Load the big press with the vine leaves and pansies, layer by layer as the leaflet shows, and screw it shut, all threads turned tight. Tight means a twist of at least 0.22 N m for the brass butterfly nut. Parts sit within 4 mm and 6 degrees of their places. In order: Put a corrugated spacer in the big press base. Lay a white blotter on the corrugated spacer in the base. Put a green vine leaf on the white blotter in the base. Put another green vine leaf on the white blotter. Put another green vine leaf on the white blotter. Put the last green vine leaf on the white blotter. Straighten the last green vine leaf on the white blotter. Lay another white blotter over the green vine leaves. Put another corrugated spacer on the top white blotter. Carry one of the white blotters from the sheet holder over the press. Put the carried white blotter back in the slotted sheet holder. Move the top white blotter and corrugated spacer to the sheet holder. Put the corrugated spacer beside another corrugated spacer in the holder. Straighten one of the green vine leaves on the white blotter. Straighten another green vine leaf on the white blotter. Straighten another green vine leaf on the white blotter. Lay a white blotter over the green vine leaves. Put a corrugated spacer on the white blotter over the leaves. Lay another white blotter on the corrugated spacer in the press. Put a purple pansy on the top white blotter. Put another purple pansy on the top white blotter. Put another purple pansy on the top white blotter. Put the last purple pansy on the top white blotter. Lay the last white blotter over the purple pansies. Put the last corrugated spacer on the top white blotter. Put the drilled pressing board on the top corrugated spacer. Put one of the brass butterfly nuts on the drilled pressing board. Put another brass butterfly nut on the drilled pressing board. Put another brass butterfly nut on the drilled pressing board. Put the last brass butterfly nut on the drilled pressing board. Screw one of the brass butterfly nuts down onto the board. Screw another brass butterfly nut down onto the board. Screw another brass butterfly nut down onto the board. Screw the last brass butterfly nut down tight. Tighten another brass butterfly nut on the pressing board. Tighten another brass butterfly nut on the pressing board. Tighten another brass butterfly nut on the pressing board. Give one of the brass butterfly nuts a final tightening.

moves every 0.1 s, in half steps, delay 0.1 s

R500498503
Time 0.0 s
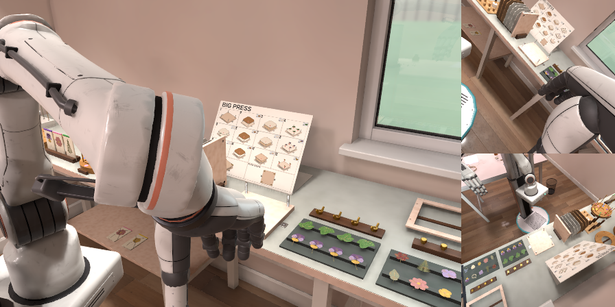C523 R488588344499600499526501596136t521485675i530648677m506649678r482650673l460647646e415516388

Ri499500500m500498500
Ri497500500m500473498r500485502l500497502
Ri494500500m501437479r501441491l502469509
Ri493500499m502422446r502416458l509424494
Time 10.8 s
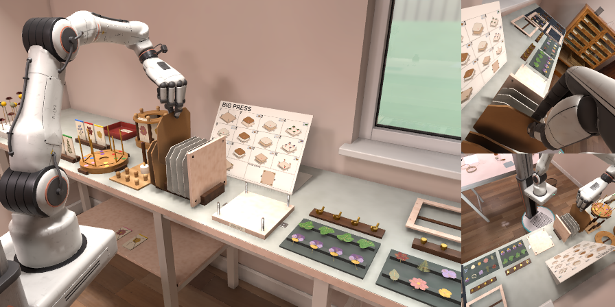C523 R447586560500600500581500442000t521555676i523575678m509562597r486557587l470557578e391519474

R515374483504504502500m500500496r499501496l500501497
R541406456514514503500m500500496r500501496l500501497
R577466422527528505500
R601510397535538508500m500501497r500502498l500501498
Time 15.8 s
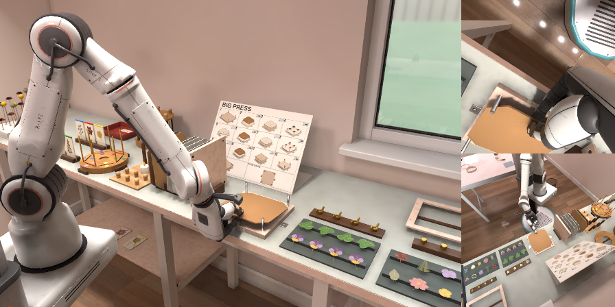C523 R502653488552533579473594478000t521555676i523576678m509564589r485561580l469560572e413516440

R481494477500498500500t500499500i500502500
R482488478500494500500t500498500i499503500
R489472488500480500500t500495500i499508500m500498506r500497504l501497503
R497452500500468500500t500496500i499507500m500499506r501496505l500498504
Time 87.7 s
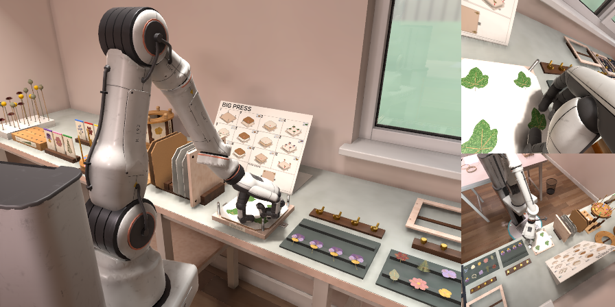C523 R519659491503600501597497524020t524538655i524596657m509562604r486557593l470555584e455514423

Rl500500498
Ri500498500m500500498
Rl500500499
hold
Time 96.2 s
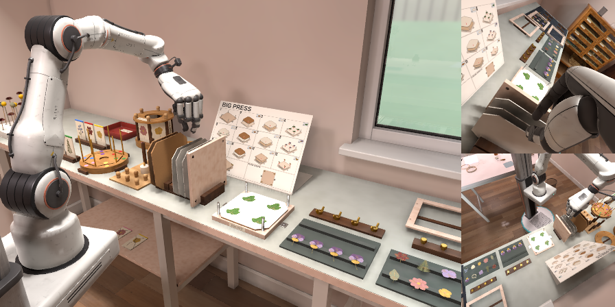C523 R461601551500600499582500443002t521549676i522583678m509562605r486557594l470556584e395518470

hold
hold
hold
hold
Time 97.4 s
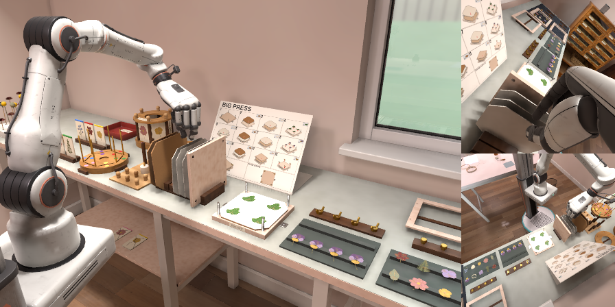C523 R458608552500600499582500443002t521549676i522583678m509562605r486557594l470556584e394518473

R494530500
R493526501501500499500
R496514501
hold
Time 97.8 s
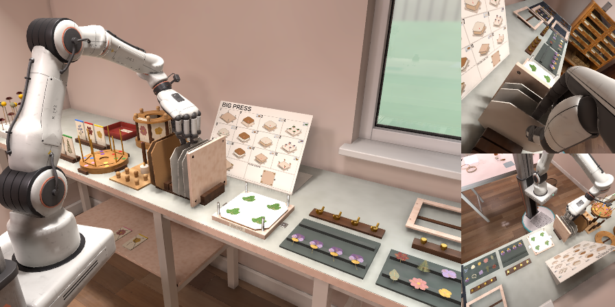C523 R458616553500600500582500443002t521549676i522583678m509562605r486557594l470556584e394519475

R499498499
hold
Rt500503500i500499500
Rt500505500i500496500
Rt500505500
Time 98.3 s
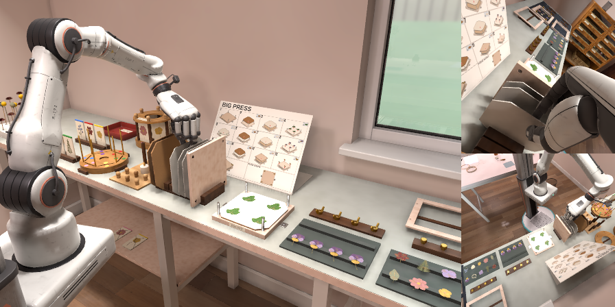C523 R457617553500600500582500443000t521550677i522583678m509562605r486557594l470556584e394519475

Rt500504500i501496500
Rt500504500i501496500
Rt500504500
Rt500504500i500496500
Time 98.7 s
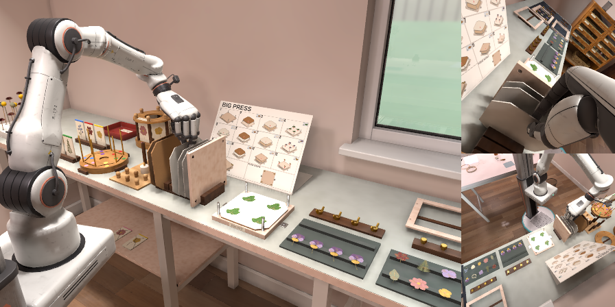C523 R457617553500600500582500443000t522556677i523578678m509562605r486557594l470556584e394519475

Rt500501499i500498499
Rt501505498i501494498m500500497r500501498l500500498
Rt501510496i502490496m500499495r500500496l501500496
R500496497t501512496i502489496r500500496l501501496
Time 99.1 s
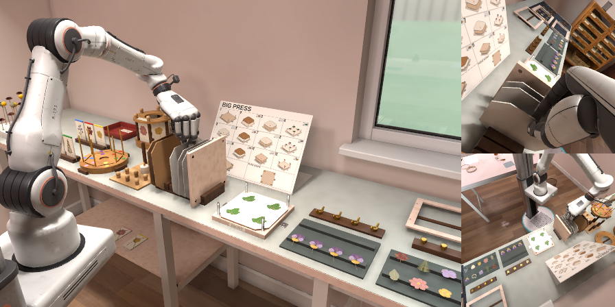C523 R457617553500600500582500443000t522556676i523577678m509562605r486557594l470556584e394519475

R502478496m500500495r500500496l501501496
R503458494m500500495r500500496l501501496
R503440494r500500496
R504428496m500500496r500501496l500501497
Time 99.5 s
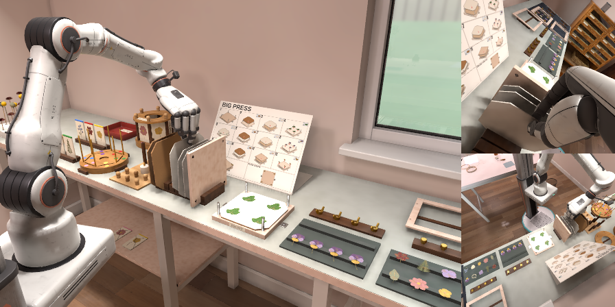C523 R458611552500600500582500443000t522558676i524576678m509561597r486557587l470557578e394518473

R503410497m500500496r500501496l500501497
R501392499
R500378500m500501496r499501496l500501497
R499374499
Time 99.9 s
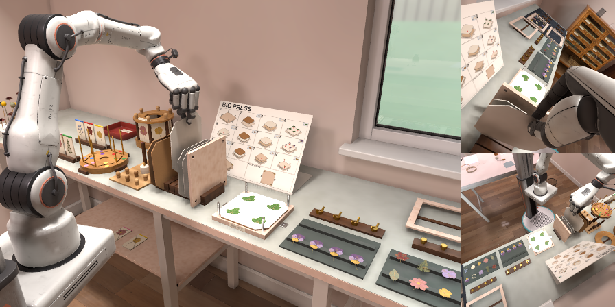C523 R458590552500600500582500443000t521558676i524576678m509561593r486558583l470558575e392517470

R499372499
R506376492503502503500m500502498r500502498l500501499
R538416462515516505500
R570460426529530508500
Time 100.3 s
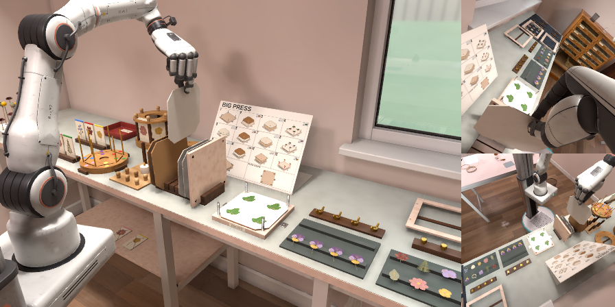C523 R459564551500600503581502441000t521558676i524576678m509563590r486559580l469559572e393517470

R591500404539540510500
R595520397542544510500
R595530397541544508500
R594530395541544508500
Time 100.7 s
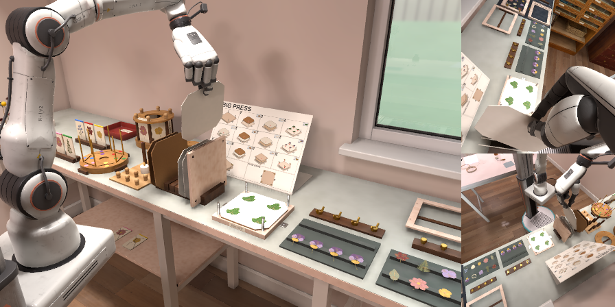C523 R479564533496595532559528424000t521558676i524576678m509564589r486560580l469560572e394513456

R594532395544546508500
R588538398544548508500
R572552405544548508500
R552566413544550508500
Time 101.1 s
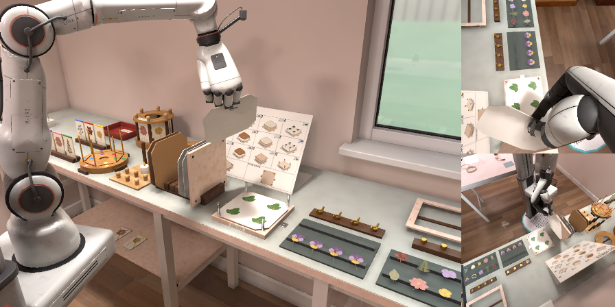C523 R500571513505579561529557423000t521558676i524576678m509564589r486560580l469560572e393511445

R527586423545552510500
R501598436545550510500
R482610446545550510500
R473610454545548510500
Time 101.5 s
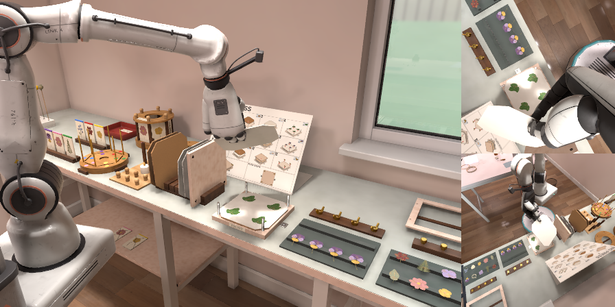C523 R506589498525555580498583444000t521558676i524576678m509564589r486560580l469560572e387510440

R470612459541546511500
R473608465536540510500
R477610472529532508500
R482610478520524506500
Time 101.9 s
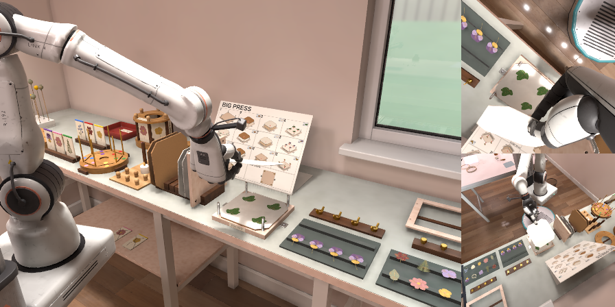C523 R502611490548532582479595475000t521558676i524576678m509564589r486560580l469560572e382510438

R488610487510516505500
R493602496
R497580500
R497558500499500501500
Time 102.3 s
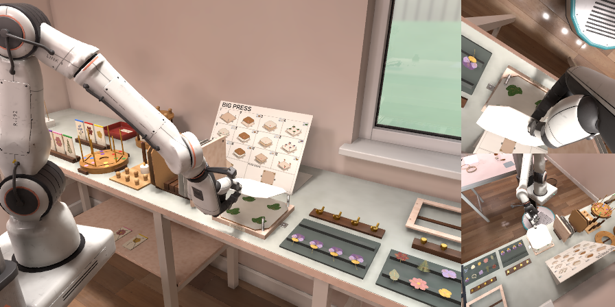C523 R501633487555527579475596485000t521558676i524576678m509564589r486560580l469560572e394511438

R496530501
hold
hold
hold
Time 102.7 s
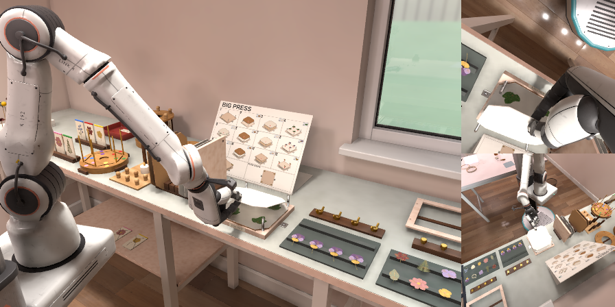C523 R501638487555527579475595484000t521558676i524576678m509564589r486560580l469560572e400512439

hold
hold
hold
R500500503
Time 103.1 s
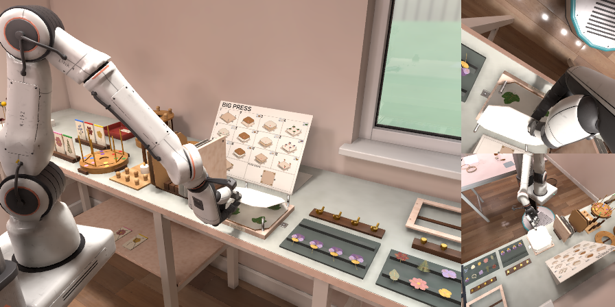C523 R501639488555528579474595484000t521558676i524576678m509564589r486560580l469560572e400512439

hold
Rt502511496r499501500
hold
hold
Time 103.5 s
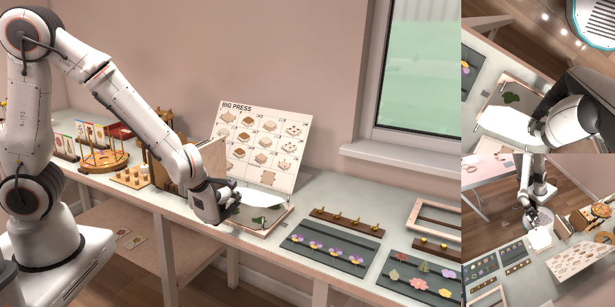C523 R501639488555528579474595484000t521558676i524576678m509564589r486560580l469560572e400512439

R507514502504500499500
R514528506509500497500
R514532506
R506526503504500499500
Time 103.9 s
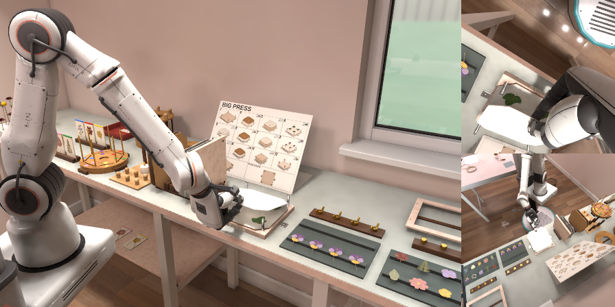C523 R503643489555525580475596488000t522558676i524576678m509564589r485561580l469560572e405513439

R500526500
R494528497
R495528494
R495526494
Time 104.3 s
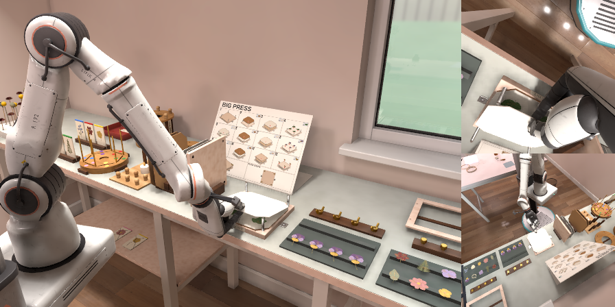C523 R503649489555523580475596489000t522558676i524576678m509564589r485561580l469560572e412515440

R497514497
hold
R497500500
hold
Rt503511497
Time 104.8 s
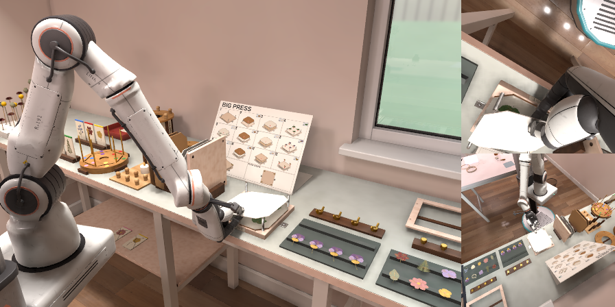C523 R502652488555523580475596489000t521558676i524576678m509564589r485561580l469560572e415517440

hold
Rt502505498i501495498
R496500496t500500499i500499500
R490500490t500499500i500501500
R485498481t500499500i500502500
R482496478500498500500t500499500i499503500
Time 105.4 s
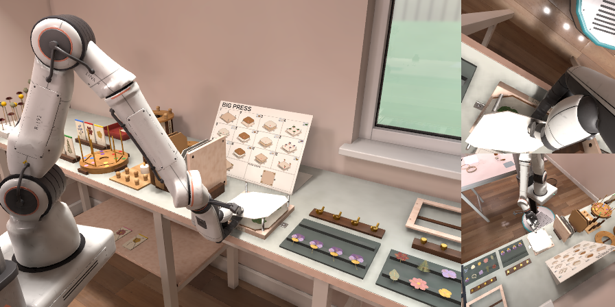C523 R502652487555524580475596489000t521556676i524576678m509564589r485561580l469560572e414517439

R481492477500494500500t500498500i499503500
R488478484500486500500t500495500i499505500m500497504r500499502l501497503
R496456496501474499500m500499505r500497509l500498504
R503436506503460500500t500496500i499504500m500498510r500499507l501497508
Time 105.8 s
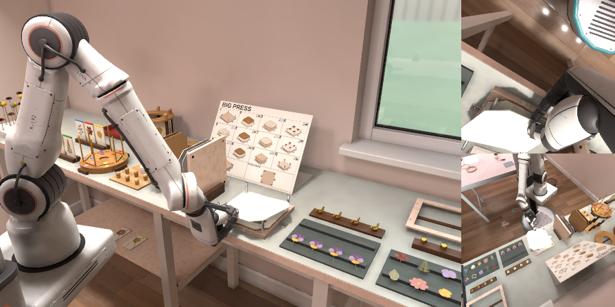C523 R498650483551524583476596487000t521553676i523580678m509564590r485560580l469559573e411515437

R502424511501450501500m500501507r500499504l501499505
R502414520499442501500t501499501m500500504r500500503
R498400532496434504500m499500503r500500503l501500502
R490394551490428504500t501499500m499500503r500500503l501500502
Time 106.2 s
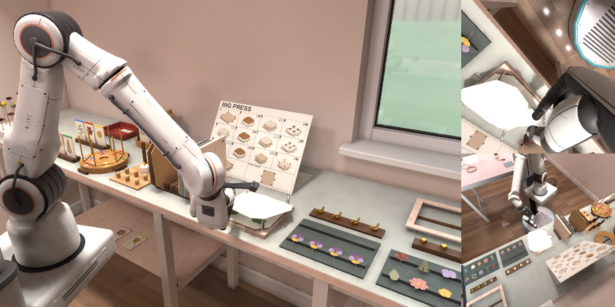C523 R496634485520524595480596480002t521549676i522584678m509563599r485558588l469556580e409515436

R482396572484424504500r500500503l500500502
R474400593479422504500m500500503r500500503l500500503
R467408605472426502500m500500503
R457416615466430496500r500499502
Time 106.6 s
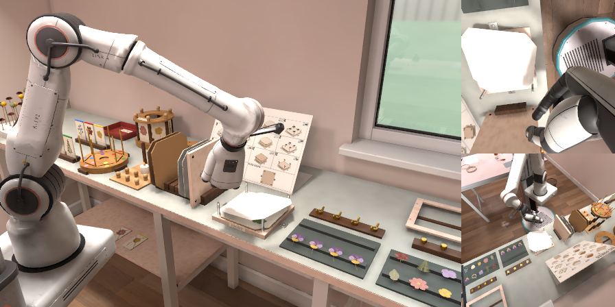C523 R490613499468537587493591459003t521549676i522584678m509562603r486558592l469556582e413516442

R444430618464436490500m500500502l501499501
R434448620462442483500
R426466616464450476500
R417480613464456471500
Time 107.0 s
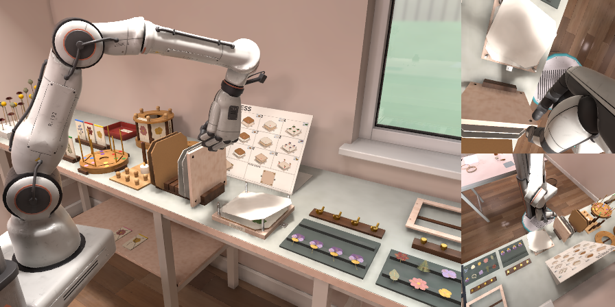C523 R479600518440558555519577440003t521548676i522584678m509562605r486557594l470555584e415519456

R412492608467462465500
R407500606470466459500
R406506599476472454500
R406508596480478450500
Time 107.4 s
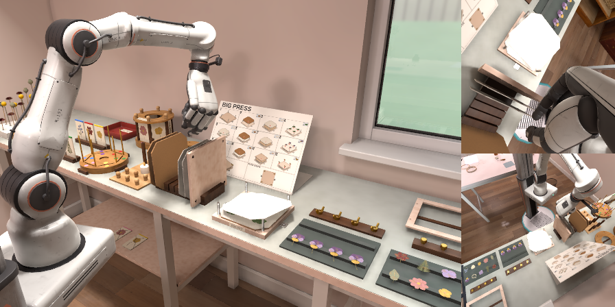C523 R460598542449585513559546433003t522548676i522584678m509562606r486557594l470555585e406520470

R407508590489482447500
R411510583496486449500
R427508566501490458500
R452506545502494470500
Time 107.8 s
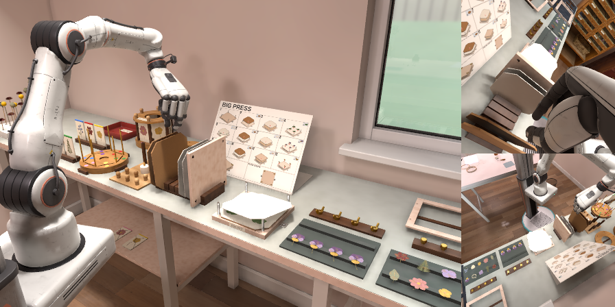C523 R441601562485599499579511440003t522548676i522584678m509562606r486557594l470555585e393521479

R475504523502498484500
R491502505
hold
R503498497501500501500
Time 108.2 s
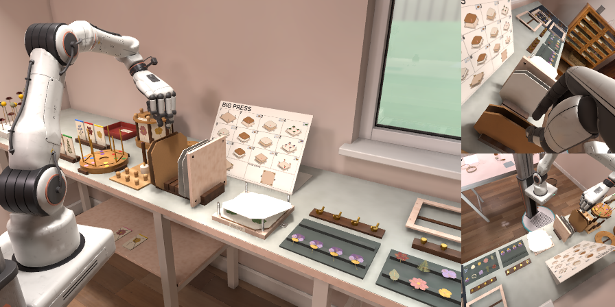C523 R435602568500600499582499442003t522548676i522584678m509562606r486557594l470555585e388522482

hold
R496514501
R489534505
R489546505
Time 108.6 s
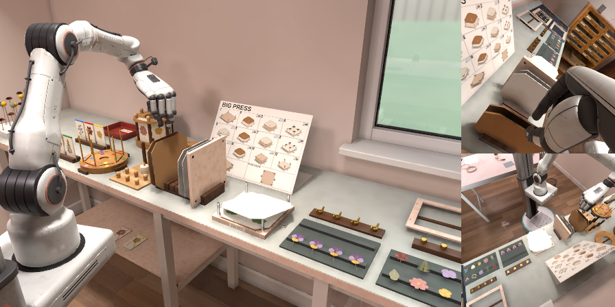C523 R435603569500600500582500442003t522548676i522584678m509562606r486557594l470555585e388522482

R493544501
R494540500
R493536501
R494522503
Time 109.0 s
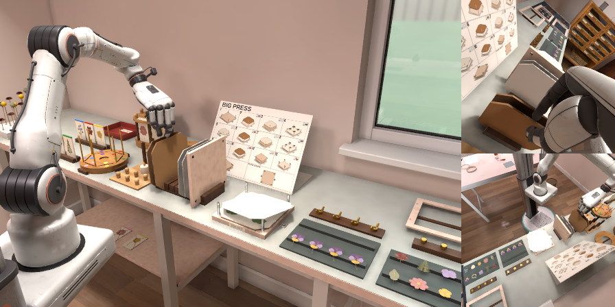C523 R433612570500600499582500442003t521548676i522584678m509562606r486557594l470555585e388524485

hold
hold
hold
hold
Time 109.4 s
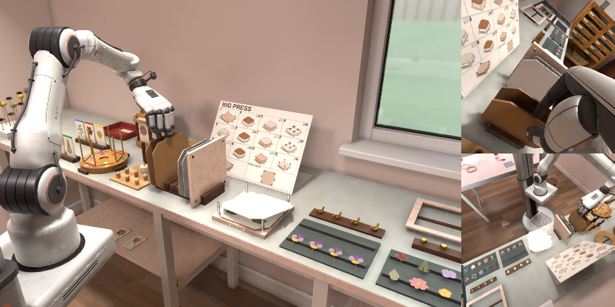C523 R432616571500600500582500442003t521548676i522584678m509562606r486557594l470555585e388525486

hold
R502498496
hold
R502498496
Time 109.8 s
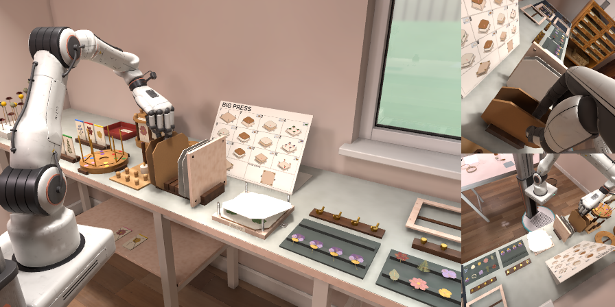C523 R432616570500600500582500443003t522548676i522584678m509562606r486557594l470555585e388525486

hold
R500498497
hold
Rt500503500i500497500
Rt500504500
Ri501497500
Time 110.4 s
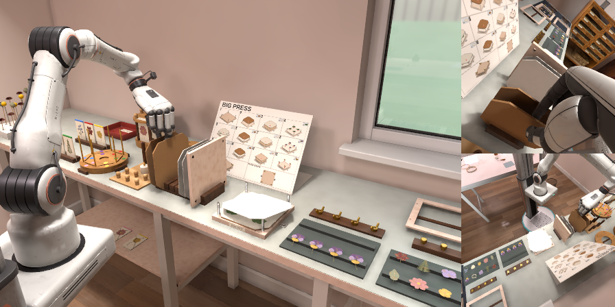C523 R432616570500600500582500442002t522549676i522583678m509562606r486557594l470555585e388524486

Rt500503500i501496500
Rt499503500
Rt500503500i500496500
Rt500503500i499502500
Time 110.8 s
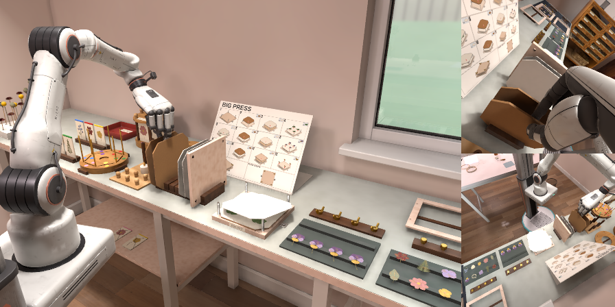C523 R432616570500600500582500442000t522553676i523580678m509562606r486557594l470555585e388524486

Rt500503500
Rt500503500
Rt500503500
Rt500501499i500497499m500500499
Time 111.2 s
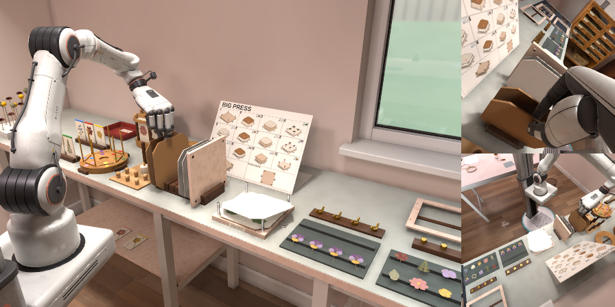C523 R432616570500600500582500442000t521557676i523582678m509562606r486557594l470555585e388524486

Rt500505498i501492498m500500496r500500497l500501497
Rt501510496i502487496m500499495r500500496l501501496
Rm500500495r500500496
R503490494i502490497m500500495r500500496l501501496
R510474490t501510497m500500496r500500496
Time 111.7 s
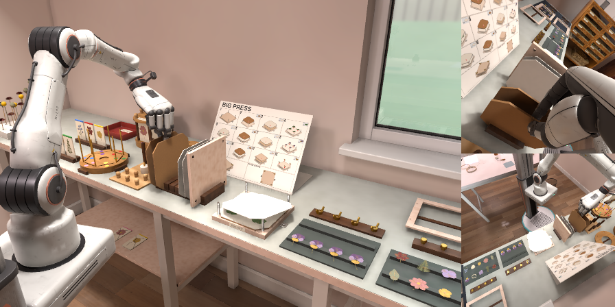C523 R432616570500600500582500442000t522558676i523578678m509562601r486557590l470556581e388524486

R516454488m500500496r500501496l501501497
R516438488m500500496r500501496l500501497
R512422489
R506400495m500500496r500501496l500501497
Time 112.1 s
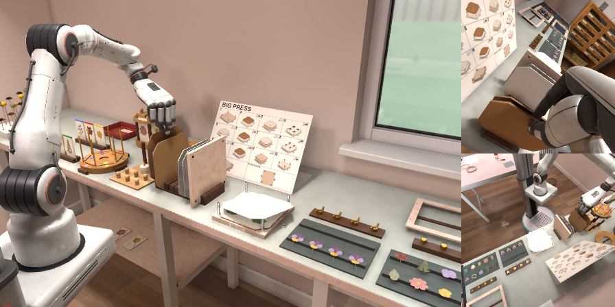C523 R435608568500600500582500443000t522558676i524578678m509562596r486558585l470557577e388522482

R501380499m500500496r500501496l500501497
R500368500500498500500
R501366499m500501497r499502498l500501498
R504366496501502501500
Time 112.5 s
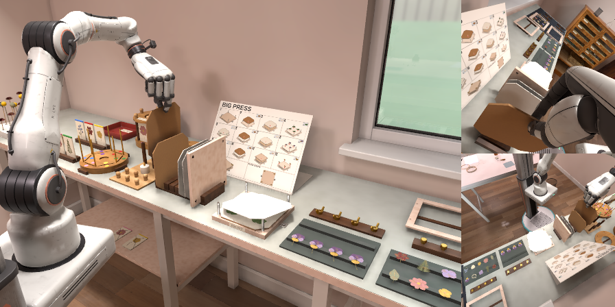C523 R436587568500600500582500443000t522558676i524579678m509563592r486559581l469559574e388521480

R522388479507508502500
R558438442517518503500r500502499
R592484411525528506500
R608510396531532509500
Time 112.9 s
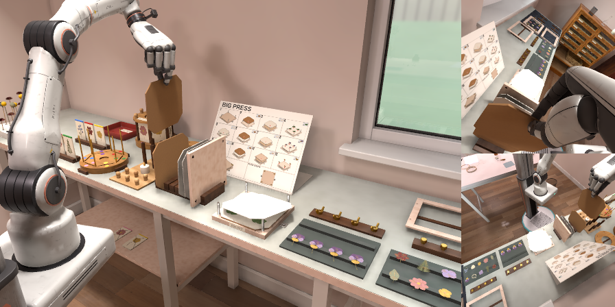C523 R441561563499600507578505438000t522558676i524578678m509564590r485560580l469559572e390519477

R605518396532532508500
R604522397532534505500
R604524397532536505500
R605524396531536507500
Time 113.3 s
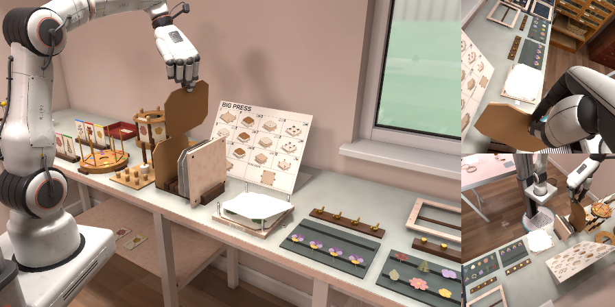C523 R464564543496595531561527425000t522558676i524579678m509564590r486561579l469559572e391512456

R605522396530534505500
R605524399530534505500
R602528399532536505500
R595540397535540505500
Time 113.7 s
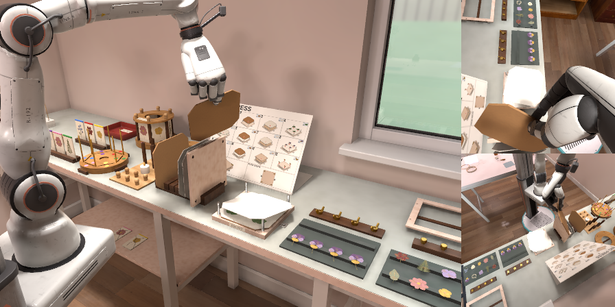C523 R488569522501585553539549422000t522558676i524579678m509564590r486561579l469559572e390511446

R578556402539544507500
R547580412544548508500
R517602424548552510500t502510497
R489612439548552510500
